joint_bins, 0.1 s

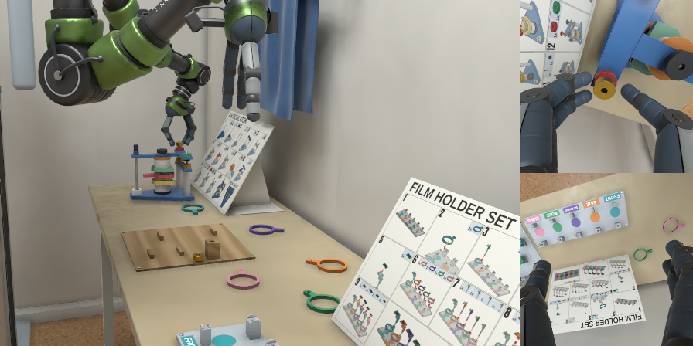R joints 38 -4 135 -35 -105 -138, 301 -469 402, 0 1 -100, 14 99 1, 126, tips 0 -75 146, 12 74 147, -12 74 147. L joints 43 37 37 -17 -108 -26, 442 595 172, 3 2 -100, -96 -28 -3, 33, tips 0 26 145, 12 -25 147, -12 -24 146. Torso joints 840. Base. Camera 36 -1241 481, 35 91 -22, 94 -35 3

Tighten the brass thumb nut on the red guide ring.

128 128 128 128 128 128 255 128 128 128 128 128 128 128 128 128 132 129 126 152 128 165 67 128 128 128 128 128 128 128 128 128 128 128 128 128
